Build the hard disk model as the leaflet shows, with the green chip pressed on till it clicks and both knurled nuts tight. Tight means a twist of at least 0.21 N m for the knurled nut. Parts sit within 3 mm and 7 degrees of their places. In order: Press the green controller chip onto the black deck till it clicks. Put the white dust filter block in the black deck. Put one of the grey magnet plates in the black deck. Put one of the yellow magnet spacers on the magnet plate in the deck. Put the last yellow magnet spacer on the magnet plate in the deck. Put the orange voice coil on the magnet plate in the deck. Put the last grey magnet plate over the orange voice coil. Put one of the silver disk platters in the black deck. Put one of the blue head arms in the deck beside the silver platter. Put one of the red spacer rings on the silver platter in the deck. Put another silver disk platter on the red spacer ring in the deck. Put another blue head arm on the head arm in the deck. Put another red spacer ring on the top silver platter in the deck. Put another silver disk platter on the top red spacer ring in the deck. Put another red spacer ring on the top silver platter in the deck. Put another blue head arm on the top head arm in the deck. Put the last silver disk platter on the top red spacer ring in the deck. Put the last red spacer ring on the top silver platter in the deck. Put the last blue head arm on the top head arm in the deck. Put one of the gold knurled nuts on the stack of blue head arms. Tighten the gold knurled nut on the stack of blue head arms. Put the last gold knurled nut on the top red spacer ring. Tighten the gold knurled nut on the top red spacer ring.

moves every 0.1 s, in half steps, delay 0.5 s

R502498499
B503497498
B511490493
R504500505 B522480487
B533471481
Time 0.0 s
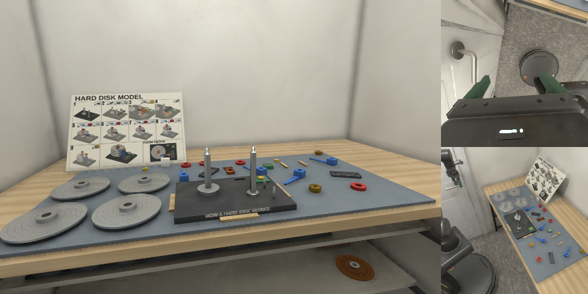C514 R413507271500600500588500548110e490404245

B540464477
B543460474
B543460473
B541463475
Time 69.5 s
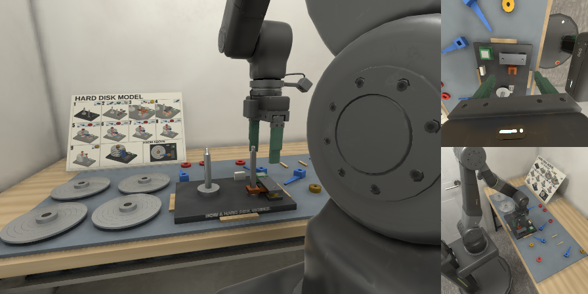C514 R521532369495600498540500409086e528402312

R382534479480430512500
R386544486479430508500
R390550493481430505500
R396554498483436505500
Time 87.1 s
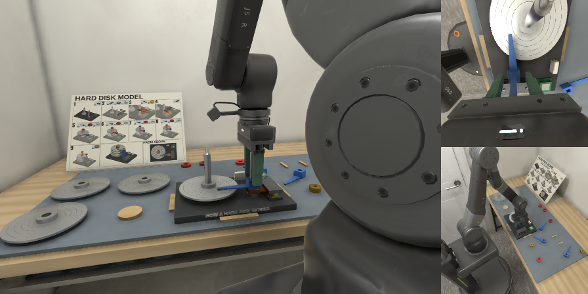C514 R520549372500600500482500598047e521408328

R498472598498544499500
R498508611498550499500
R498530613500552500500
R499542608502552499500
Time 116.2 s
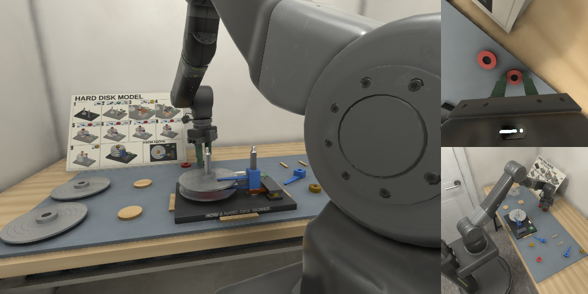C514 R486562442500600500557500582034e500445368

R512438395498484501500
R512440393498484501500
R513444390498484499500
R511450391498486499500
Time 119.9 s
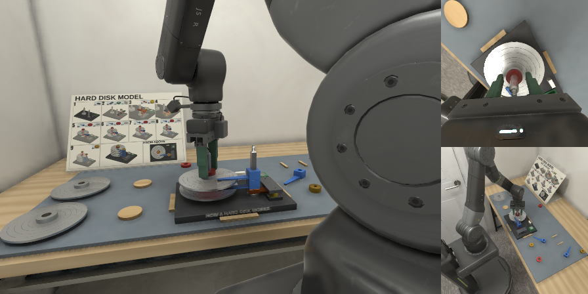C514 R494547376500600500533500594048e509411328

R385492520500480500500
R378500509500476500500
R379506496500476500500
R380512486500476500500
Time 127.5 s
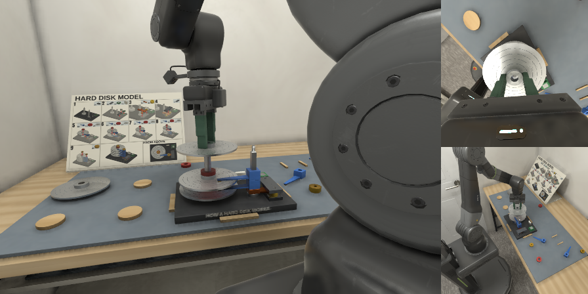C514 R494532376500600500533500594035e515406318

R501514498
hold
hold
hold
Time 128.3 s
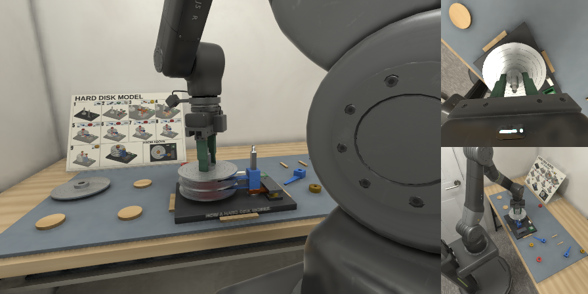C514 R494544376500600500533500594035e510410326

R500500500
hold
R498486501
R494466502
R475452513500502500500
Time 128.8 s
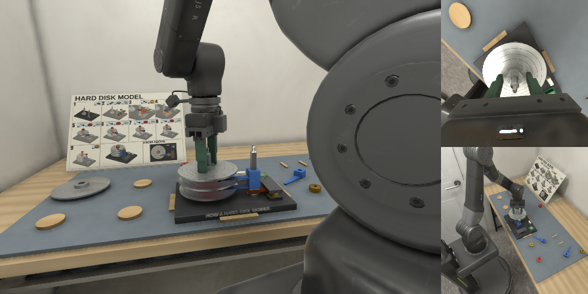C514 R494544376500600500533500594049e510410326

R446450530500506500500
R427464550500508500500
R419484566500510500500
R423502580500512500500
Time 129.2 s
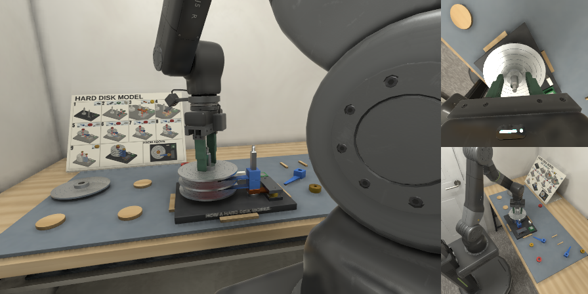C514 R493541377500600500533500594047e511408324

R434516591501514502500
R450526597501514502500
R466534601500514500500
R479540603500514500500
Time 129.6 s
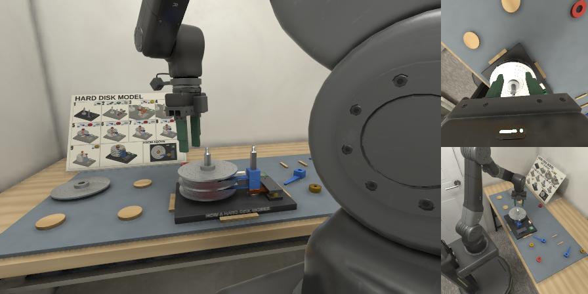C514 R478533386500600500539500592047e506411326

R494544604501512502500
R506546598502512501500
R516546587502510501500
R520544571502506501500
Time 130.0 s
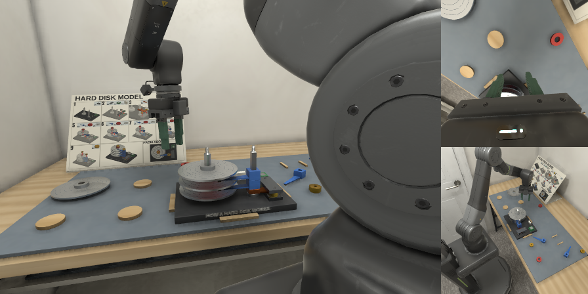C514 R466539407501600499548500588047e496423341

R522542556502504499500
R517536539
R511528524
R507518510
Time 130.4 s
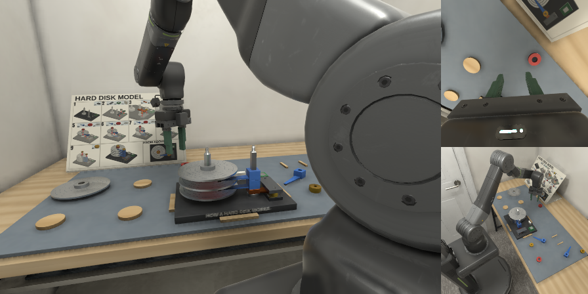C514 R466549428500600499556501583047e493437357

hold
hold
hold
hold
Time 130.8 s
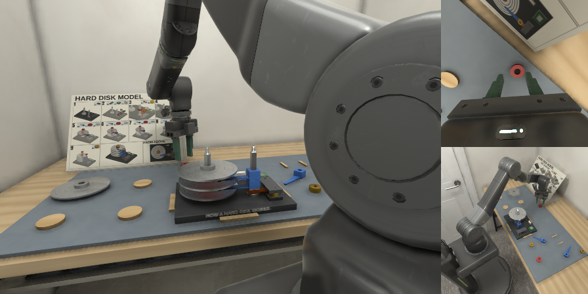C514 R469557438500600500557500582047e492446365

R502512499
R502522499
R502524499
R501516498501500502500
R501508498
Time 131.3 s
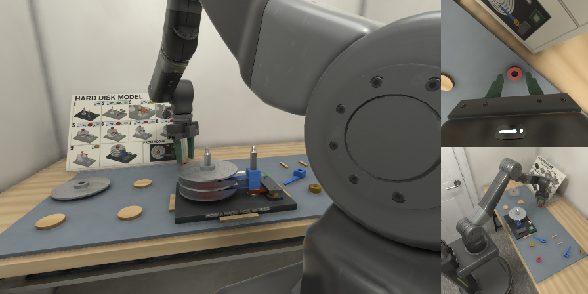C514 R469558438500600500557500582047e492447365

hold
hold
R501500498500500500479
hold
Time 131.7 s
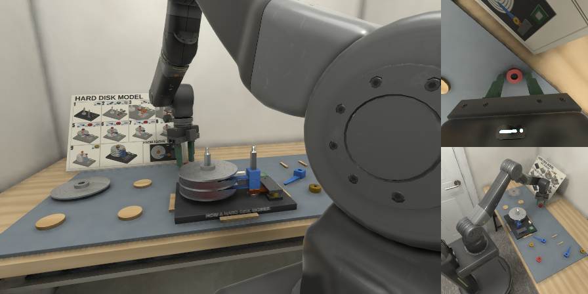C514 R470563438500600500557500582047e492449367

hold
hold
hold
hold
R501494498
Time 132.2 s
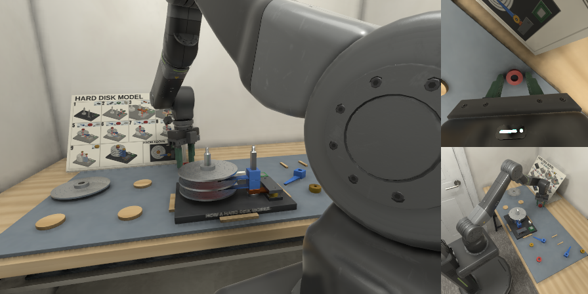C514 R470564438500600500557500582047e492449367

R506476490500500500492
R510456476
R520442451
R527434426
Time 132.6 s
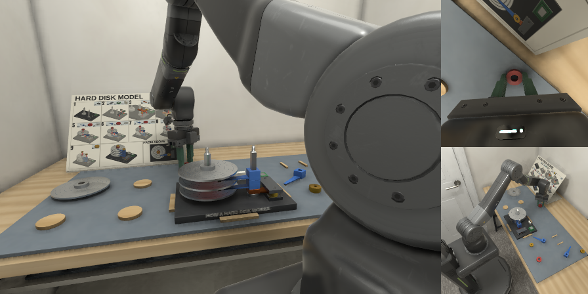C514 R470564438500600500557500582033e492449367

R533430410
R536432405
R535436403
R537440401
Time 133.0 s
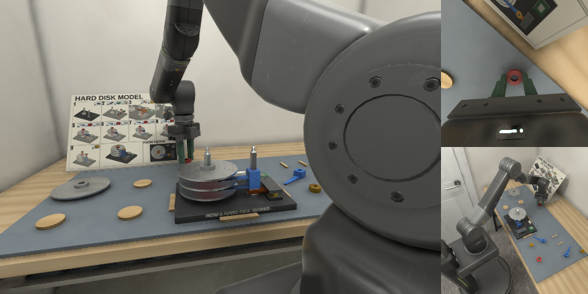C514 R472556433500600500557500582033e494441362

R538444398
R538446396
R536452399
R536462405
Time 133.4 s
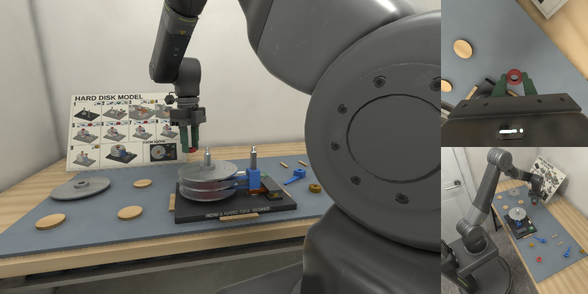C514 R479541413499600501557500582033e502423345

R531476419
R525488433
R516502454
R510512475
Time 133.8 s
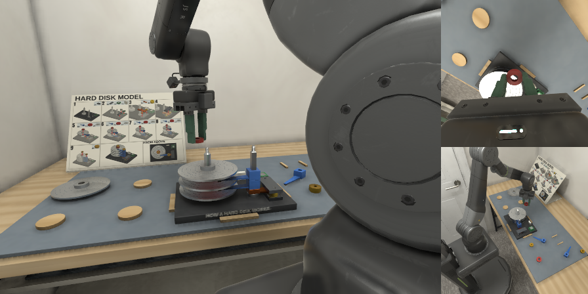C514 R488530392499600501557500582033e511410326

R506512490
hold
hold
hold
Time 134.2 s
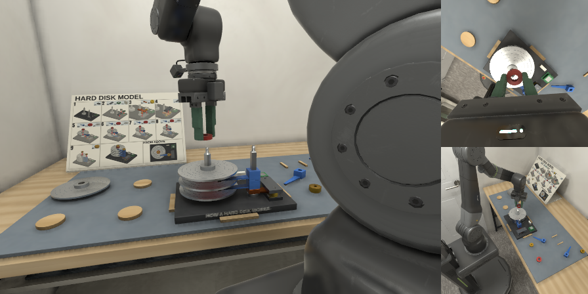C514 R493527377500600500557500582033e518404315

R499514498
R499528498
R499530498
R499524498
R502526499
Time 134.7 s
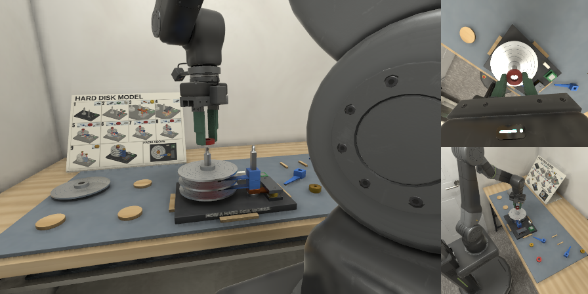C514 R494529376500600500557500582033e517404315

R502532499
R499532498
R499524498502500499500
R501514498
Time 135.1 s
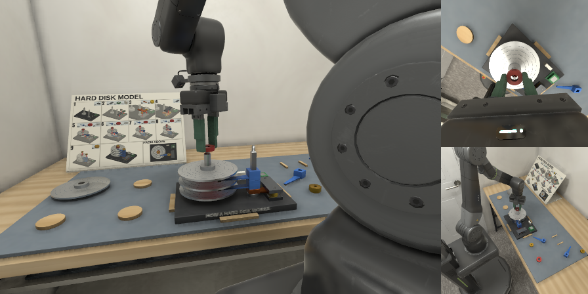C514 R494534376500600500557500582033e515406319

hold
hold
R502498499500500500514
R502498499500500500511
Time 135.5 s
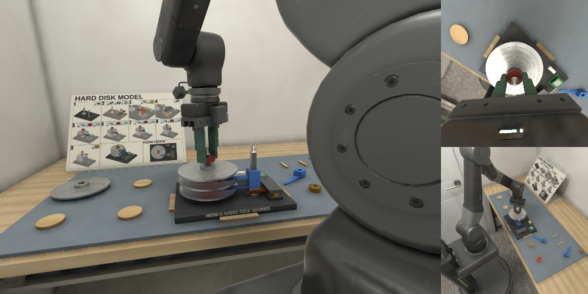C514 R494541376500600500557500582033e511408323

hold
hold
R499496498
R499476498
R504452501
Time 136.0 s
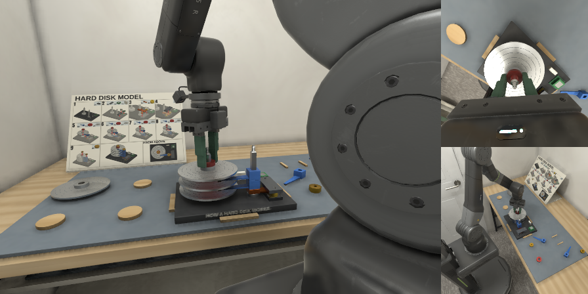C514 R494542376500600501557499582033e511409324

R523430508
R545426519500502500500
R576454533498506501500
R598490545500508500500
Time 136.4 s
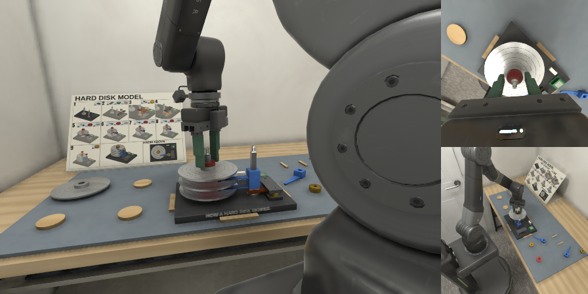C514 R494540376500600500557500582044e512408322

R607518549500510500500
R605532548499510498500
R604540546499510498500
R602546546499510498500
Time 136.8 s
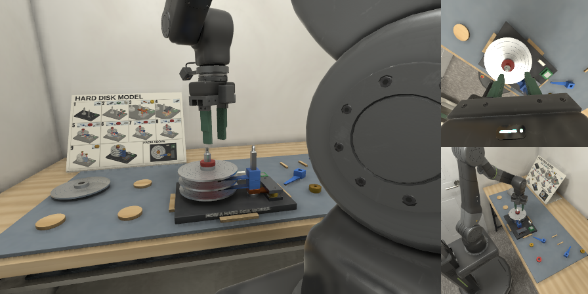C514 R503527380500600500558500581044e521404316

R600550545502510499500
R597554544502510499500
R592554541501508498500
R585554537499506498500
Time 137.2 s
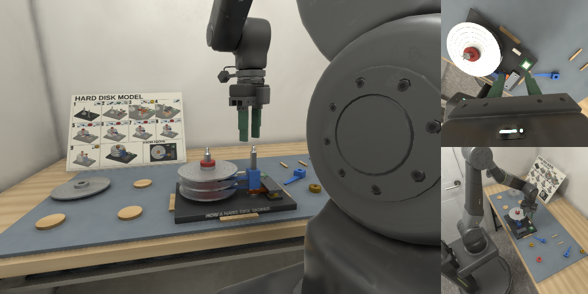C514 R525532391500600499564501577044e526407327

R568550529
R552544523502502499500
R535534515501502498500
R521526509
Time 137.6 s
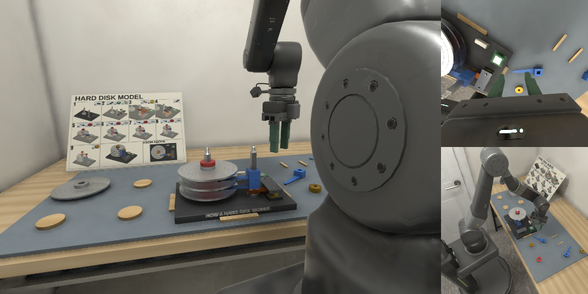C514 R546543401499600500569501572044e534414343

R509514502
hold
hold
hold
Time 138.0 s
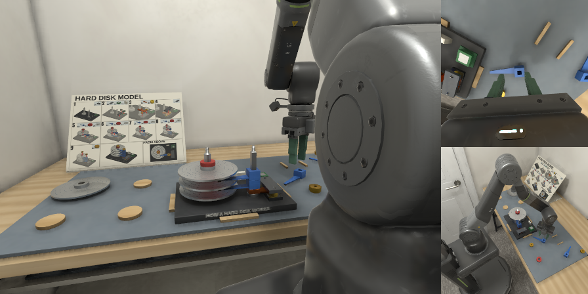C514 R558553407500600499571501571044e540421353

hold
hold
hold
R498498499
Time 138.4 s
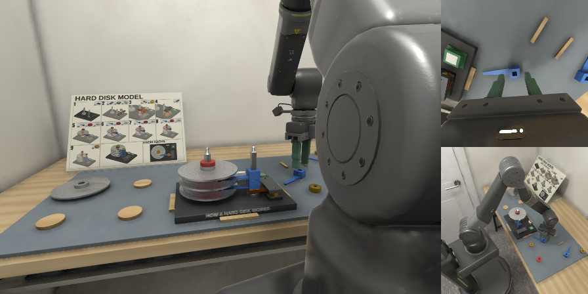C514 R559555407500600499571500570044e540422355

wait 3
R501514496501500502494
R501528496
R501530498502500499500
R501524498502500499504
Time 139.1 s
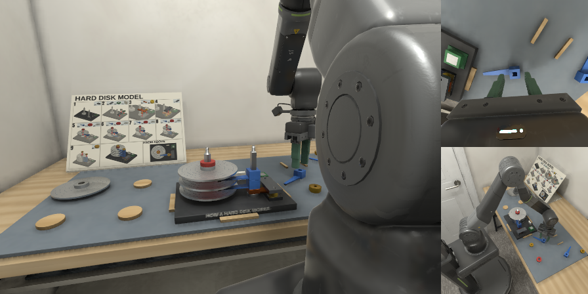C514 R559555408500600499571500570044e540422355

R499512496
hold
hold
hold
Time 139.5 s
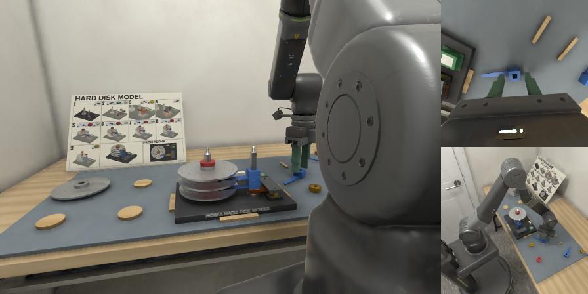C514 R559560407500600500571500570038e541425358

hold
hold
R499498498500500500479
hold
hold
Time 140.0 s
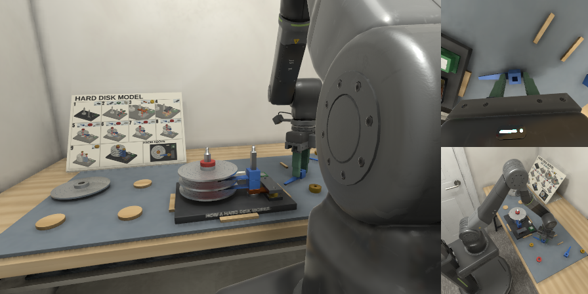C514 R559561407499600500571500570038e541426359

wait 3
R497486497
R494462493
R480436481500508500500
R458418462500520500500
R440412448499530498500
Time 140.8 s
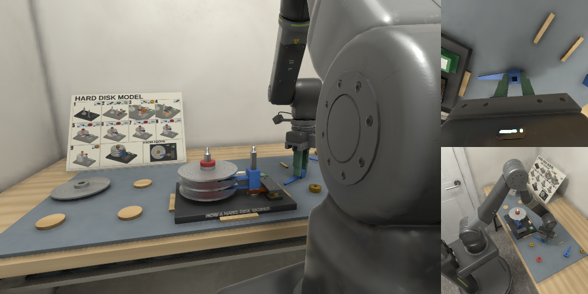C514 R559561407499600500571500570025e541426359

R431416438499538498500
R425422434498540501500
R421428431499540502500
R420436429501540502500
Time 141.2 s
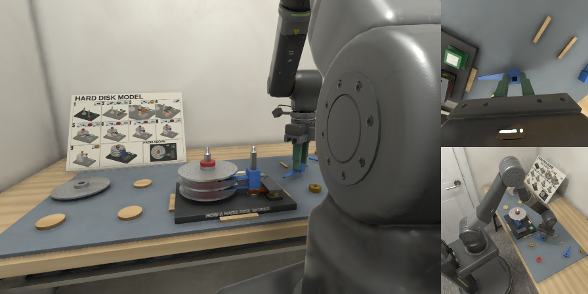C514 R557552405499600500574500567025e538418348

R420444429500538500500
R426458435498530501500
R437476445498518501500
R453496459499510502500
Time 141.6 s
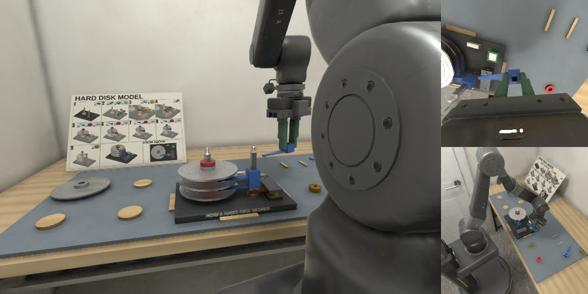C514 R542534391501600501590499544025e532406326

R470512473
R484516488
hold
R499502498
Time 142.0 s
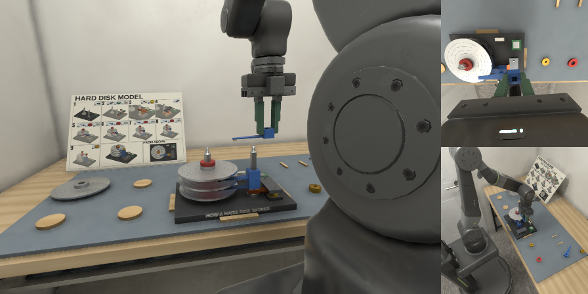C514 R526524377501600501598499521025e530401308

hold
hold
hold
hold
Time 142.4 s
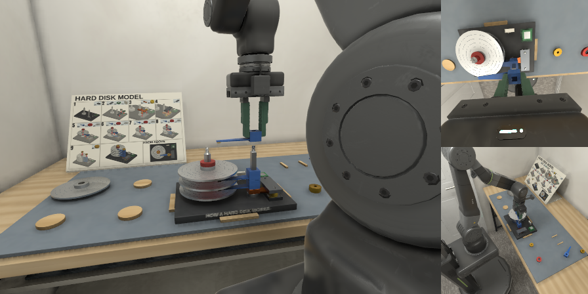C514 R520526372500600500598500518025e529401307

R500500500
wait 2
R502516499
R502532499
R502534499
R500528500502500499500
R499536498
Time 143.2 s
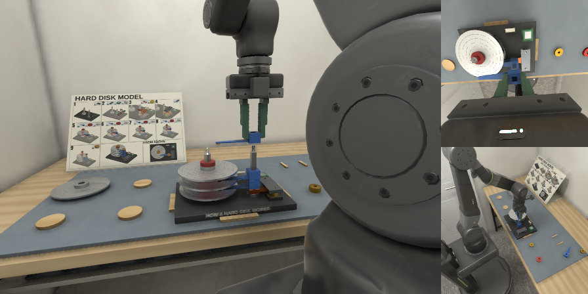C514 R520526372500600500598500518025e529401307

R499554498
R501552502
R502532499
R502516499
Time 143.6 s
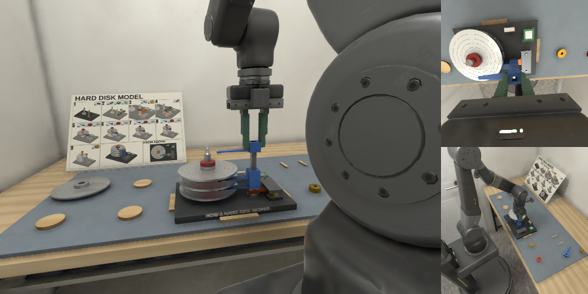C514 R520531372500600501598500518025e527402312

hold
hold
R500500500500500500523
hold
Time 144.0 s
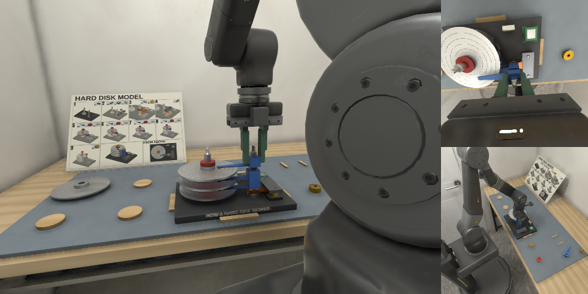C514 R520541372500600501598500518025e523405321

hold
hold
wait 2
R501494498
R501474498
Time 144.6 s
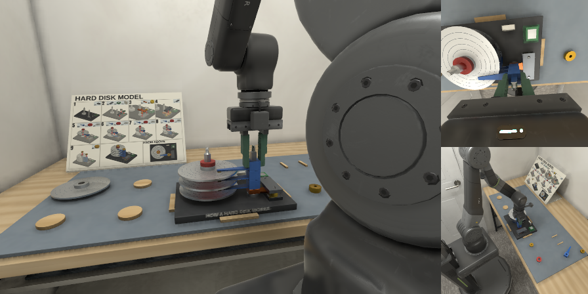C514 R520542372500600501598500518025e523405321

R498450499
R482428503
R460422507
R423448515500496500500
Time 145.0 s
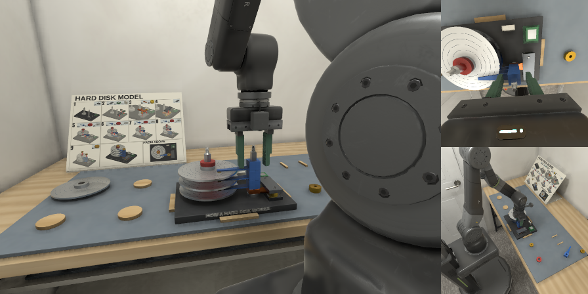C514 R520542372500600501598500518048e523405321

R394480521500490500500
R378504524498484499500
R378512524498482501500
R378518524501480502500
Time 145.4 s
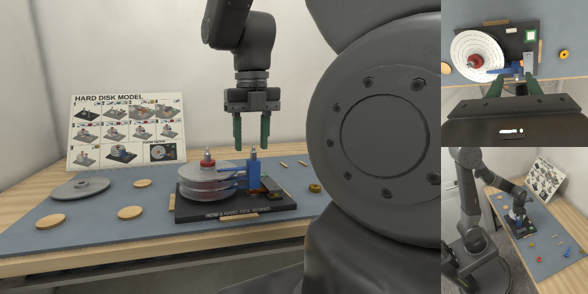C514 R516528373500600501598500518048e527402310

R379522521501480502500
R379526521498480501500
R380528523498480501500
R382528523501480502500
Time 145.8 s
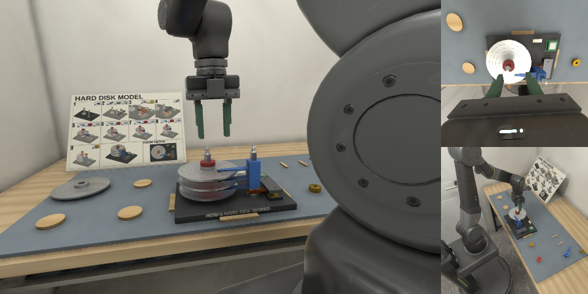C514 R491526377501600500596499528048e517404315

R382530523501480502500
R382532523501480502500
R384536522501480502500
R386538521501480502500
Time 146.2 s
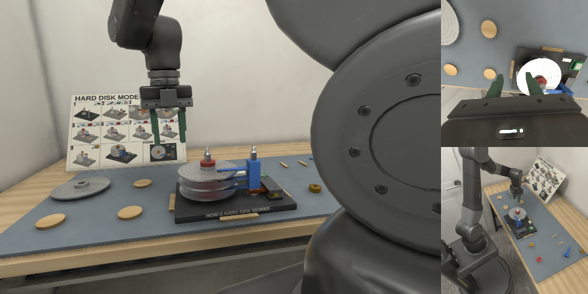C514 R465531382501600500591499542048e501411323

R387540521501482502500
R393542519501486502500
R403542519501490502500
R419540516500494500500
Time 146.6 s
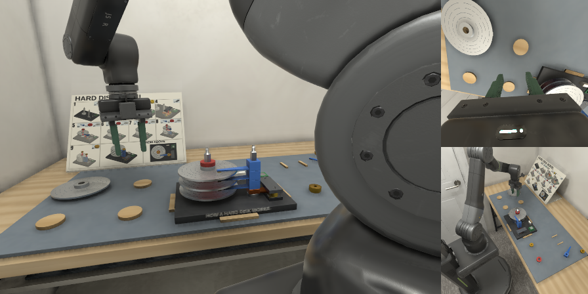C514 R439538387501600500584499555048e485422329

R437538513
R461534509
R480526503
R492514500
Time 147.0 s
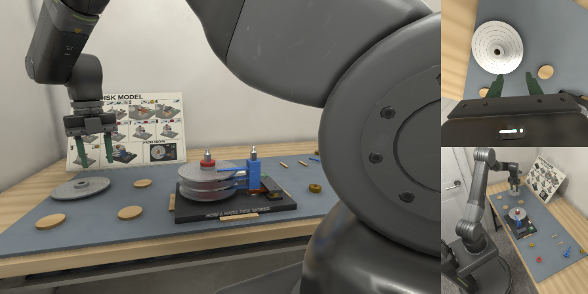C514 R416547391501600500577499564048e469437334

R500504500501500502500
hold
hold
hold
